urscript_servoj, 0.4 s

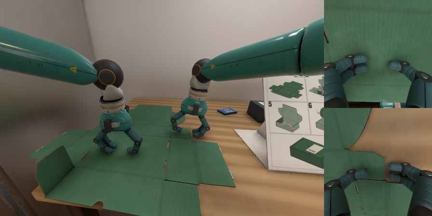R joints 84 18 -76 39 -90 72 -53, 587 -30 5, 0 14 -99, 0 -99 -14, 41, tips 0 -30 129, 12 29 130, -12 28 130. L joints 76 52 -82 95 -100 72 -31, 463 180 1, 0 0 -100, -2 -100 0, 41, tips 0 30 129, 12 -29 129, -12 -28 129. Torso joints 481. Base. Head 8 23. Camera 199 13 272, 91 13 -39, 14 -99 0
servoj([1.4628, 0.3066, -1.3181, 0.6891, -1.5728, 1.2569, -0.9330]) # right
rq_move(172) # right
set_thumb([0.000, -0.030, 0.129]) # right
set_index([0.012, 0.029, 0.130]) # right
set_middle([-0.012, 0.028, 0.130]) # right
servoj([1.3317, 0.9078, -1.4355, 1.6575, -1.7472, 1.2487, -0.5376]) # left
rq_move(172) # left
set_thumb([0.000, 0.030, 0.129]) # left
set_index([0.012, -0.029, 0.129]) # left
set_middle([-0.012, -0.028, 0.129]) # left
set_torso([0.481])
set_base([0.000, 0.000, 0.0000])
set_head([0.1389, 0.4009])

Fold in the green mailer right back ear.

servoj([1.4639, 0.2940, -1.3189, 0.6648, -1.5743, 1.2504, -0.9454]) # right
rq_move(171) # right
set_thumb([0.000, -0.029, 0.129]) # right
set_index([0.012, 0.029, 0.131]) # right
set_middle([-0.012, 0.029, 0.130]) # right
servoj([1.3211, 0.9006, -1.4407, 1.6429, -1.7572, 1.2349, -0.5437]) # left
rq_move(168) # left
set_thumb([0.000, 0.031, 0.130]) # left
set_index([0.012, -0.029, 0.131]) # left
set_middle([-0.012, -0.030, 0.132]) # left
set_torso([0.479])
set_head([0.1366, 0.4007])
